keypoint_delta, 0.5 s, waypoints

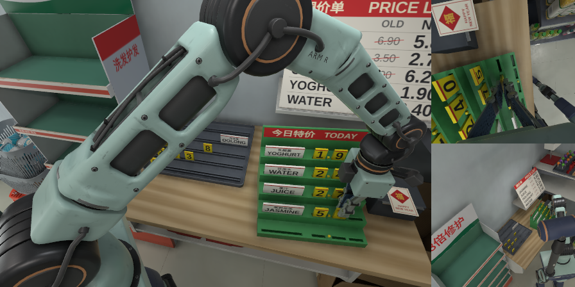R 310 561 329, 0 100 1, -14 1 -99, 5. Base. Camera 658, -4 68 73, 100 5 0

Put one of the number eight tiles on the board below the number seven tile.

R500507500499500496501500506
